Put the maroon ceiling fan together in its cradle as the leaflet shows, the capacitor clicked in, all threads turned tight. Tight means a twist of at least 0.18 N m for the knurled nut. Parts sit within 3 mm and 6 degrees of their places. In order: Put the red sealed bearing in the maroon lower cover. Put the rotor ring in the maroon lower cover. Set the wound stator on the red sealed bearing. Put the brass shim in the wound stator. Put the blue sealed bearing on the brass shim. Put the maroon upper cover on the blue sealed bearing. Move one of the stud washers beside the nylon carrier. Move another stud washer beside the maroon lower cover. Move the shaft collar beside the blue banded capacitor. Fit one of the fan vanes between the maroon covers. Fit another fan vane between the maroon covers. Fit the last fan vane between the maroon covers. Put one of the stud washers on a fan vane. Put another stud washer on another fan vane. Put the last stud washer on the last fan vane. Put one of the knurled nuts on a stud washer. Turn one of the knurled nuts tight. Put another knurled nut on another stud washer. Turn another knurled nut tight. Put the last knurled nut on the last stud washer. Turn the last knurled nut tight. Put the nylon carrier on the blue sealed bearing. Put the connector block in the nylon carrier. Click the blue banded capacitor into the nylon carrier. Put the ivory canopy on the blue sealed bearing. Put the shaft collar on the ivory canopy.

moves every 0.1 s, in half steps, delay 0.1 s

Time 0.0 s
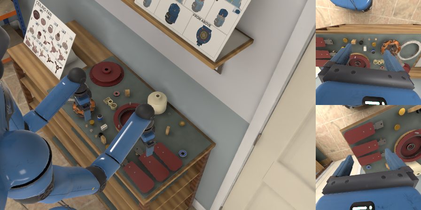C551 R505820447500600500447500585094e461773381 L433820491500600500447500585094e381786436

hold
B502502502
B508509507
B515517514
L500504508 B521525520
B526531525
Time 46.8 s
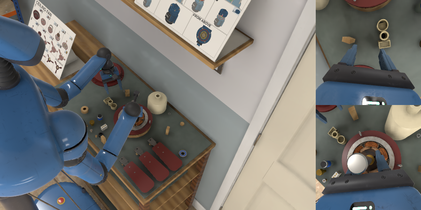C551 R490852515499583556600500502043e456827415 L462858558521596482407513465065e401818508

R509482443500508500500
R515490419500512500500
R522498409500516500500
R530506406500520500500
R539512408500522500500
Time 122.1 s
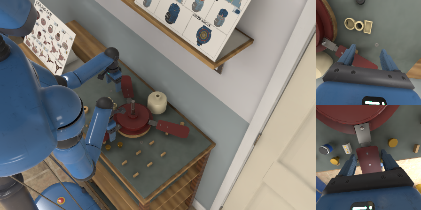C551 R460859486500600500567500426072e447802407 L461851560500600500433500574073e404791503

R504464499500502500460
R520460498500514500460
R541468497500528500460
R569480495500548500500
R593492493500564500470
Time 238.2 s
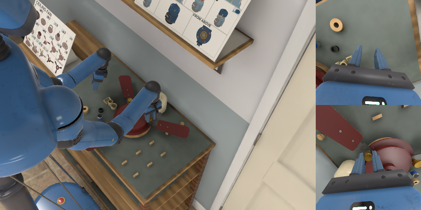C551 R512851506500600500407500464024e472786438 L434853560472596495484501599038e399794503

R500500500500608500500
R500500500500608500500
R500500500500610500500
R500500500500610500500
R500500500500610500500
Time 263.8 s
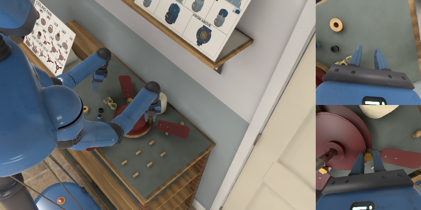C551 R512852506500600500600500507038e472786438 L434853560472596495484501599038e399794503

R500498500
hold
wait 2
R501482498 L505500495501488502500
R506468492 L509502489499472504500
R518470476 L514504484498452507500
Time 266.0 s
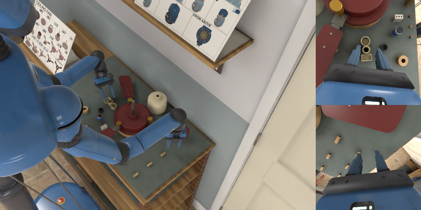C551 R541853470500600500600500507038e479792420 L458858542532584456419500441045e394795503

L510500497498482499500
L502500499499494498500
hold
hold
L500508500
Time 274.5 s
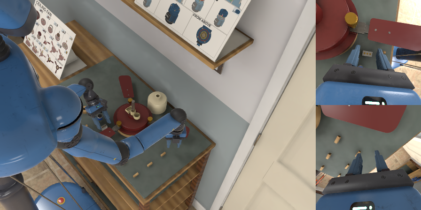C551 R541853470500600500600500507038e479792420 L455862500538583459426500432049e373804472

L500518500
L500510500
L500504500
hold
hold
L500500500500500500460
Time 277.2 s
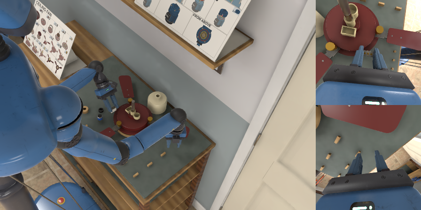C551 R541854470501600500600499507038e479792420 L470844519537583458426499433030e390800488

L591464499
L571478488
L545494490
L521502494
hold
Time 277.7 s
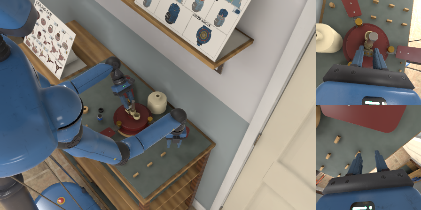C551 R541854470500600500600500507038e479792420 L487840517537583458426499432030e401796494

hold
hold
L499504498
L499510498
L498510501
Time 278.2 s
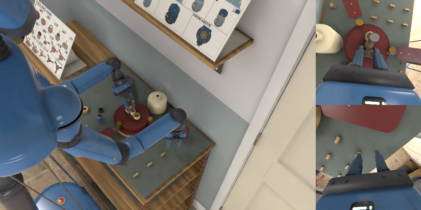C551 R541854470500600500600500507038e479792420 L487841517537583458426499432030e401796493

L498508501
L500508500
L500508500
L500508500
L500506500
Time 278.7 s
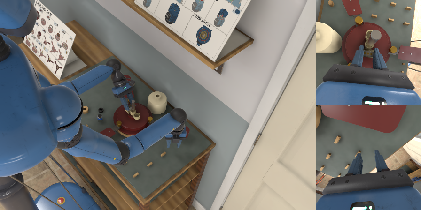C551 R541854470500600500600500507038e479792420 L487843517537583458426499432030e401796493

hold
hold
L499500498500500500513
hold
hold
hold
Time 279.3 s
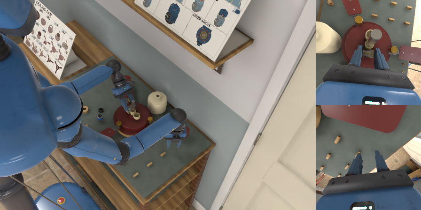C551 R541854470500600500600500507038e479792420 L487844517537583458426499432043e401796493

hold
hold
L493484506
L486472510501500502500
L472474506506500507500
L458486499513502511500
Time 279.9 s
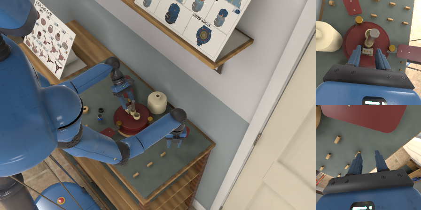C551 R541854470500600500600500507038e479792420 L482839518535585461426499432043e400797493

L436508493519502517500
L416528490526500526500
L409540488530500527500
L409548488530502527500
L410550490528502527500
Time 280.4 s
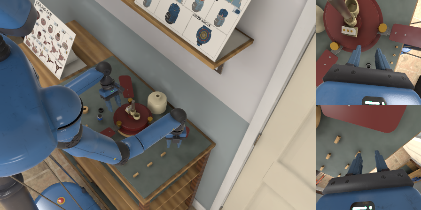C551 R541853470500600500600500507038e479792420 L462847516516597482426500433043e387802482

L416548490528502525500
L436538493522502521500
L459526495514500513500
L481514497506500507500
L494504500
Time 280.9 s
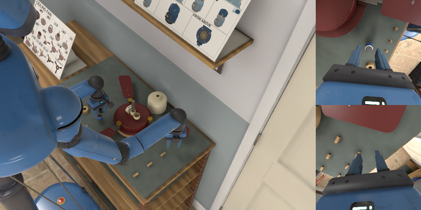C551 R541853470500600500600499507038e479792420 L447856515500600499425500433043e378803475

hold
hold
L500508500
L500516500
L500522500
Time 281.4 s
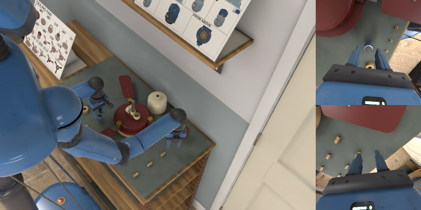C551 R541853470500600500600500507038e479792420 L447858515500600499425499434043e378803475

L499522498
L499518498
L500510500
L500504500
hold
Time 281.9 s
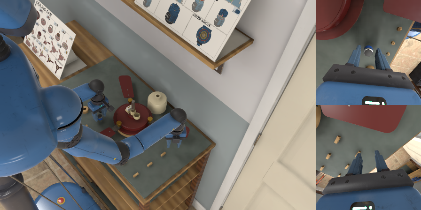C551 R541854470500600500600500507038e479792420 L447862515500600499425499434043e378803475

L500500500502500499460
L500500500502500499460
L500500500500500500460
hold
L500498500500500500471
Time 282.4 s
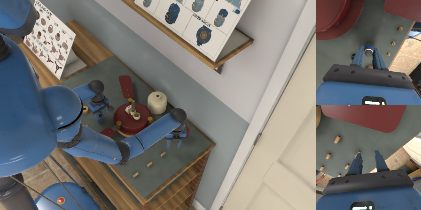C551 R541854470500600500600500507038e479792420 L447862515500600500425500434025e378803475

hold
hold
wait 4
L502484493
L506466484
L516450462
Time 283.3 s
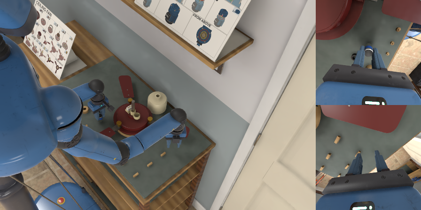C551 R541854470500600500600500507038e479792420 L448859513500600500425500434025e377803474

L527442441
L536440430
L547442429
L560452431
L573464440
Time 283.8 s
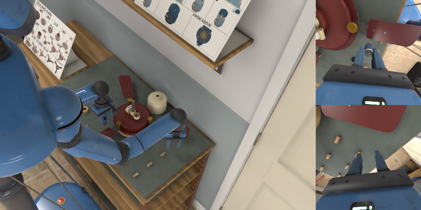C551 R541853470501600500600499507038e479792420 L459844495500600501425500434025e384803474

L585472464
L595474490
L593476522
L588478546
L578478563
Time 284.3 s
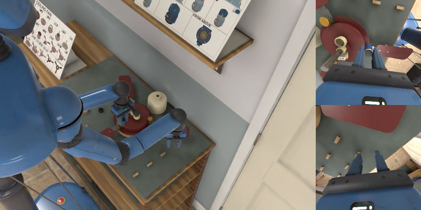C551 R541854470500600500600499507038e479792420 L483837495499600500425499434025e407796479

L569480568
L549484557
L532488541
L514494521500500500500
hold
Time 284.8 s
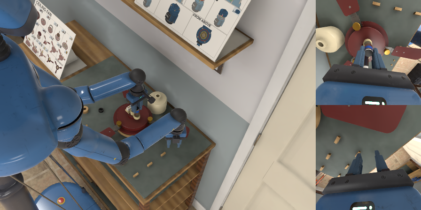C551 R541854470500600500600500507038e479792420 L495833508499600499425499434025e420789486

hold
hold
L499510498
L499520498
L500518500
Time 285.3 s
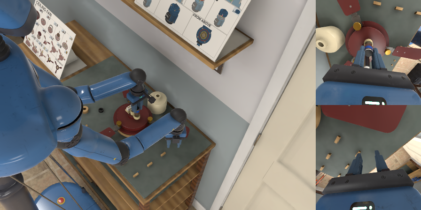C551 R541854470500600500600500507038e479792420 L495836508499600499425499434025e420789486

L500512500
L500508500
L499508498
L500508500
L500508500
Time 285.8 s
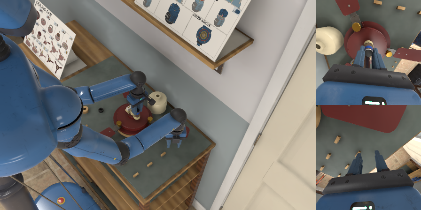C551 R541853470500600500600500507038e479792420 L495839508499600499425499434025e419789486

L500508500
L500508500
hold
hold
hold
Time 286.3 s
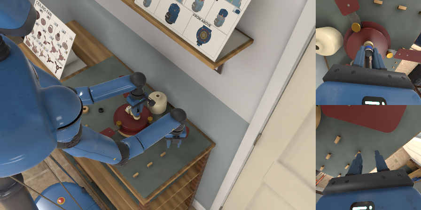C551 R541854470500600500600500507038e479792420 L495840508500600499425499434025e419789486

hold
L500506500
L500512500
L498516501
L498518501
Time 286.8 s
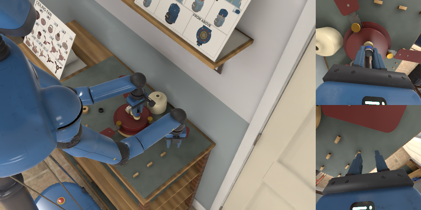C551 R541853470501600500600499507038e479792420 L495841508500600500425500434025e419789486

hold
hold
L498502501
L498494501
L500492500
